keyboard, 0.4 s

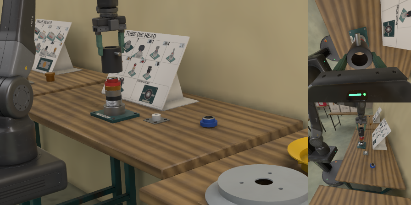R -166 279 1822, 0 100 0, 86 0 51, 71. Base. Camera 523, -1 25 97, 100 4 0

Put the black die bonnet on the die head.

> a2 f9 w4 q6 x10
